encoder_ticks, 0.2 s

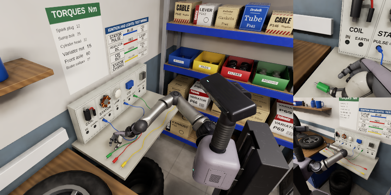R joints 112 45 69 114 -129 -51 128, 568 -20 47, 29 60 -74, 90 -43 0, 14, tips 12 21 105, 13 58 105, 5 37 62, -8 34 55. Torso joints 658. Base. Camera 234 553 810, 20 -80 -56, -97 -25 1
3320,2565,2836,3341,577,1470,3506,14,12,21,105,13,58,105,5,37,62,-8,34,55,658,0,0,2048

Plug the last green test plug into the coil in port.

3319,2566,2835,3343,576,1470,3506,14,12,21,105,13,57,105,6,36,62,-8,34,55,658,0,0,2048
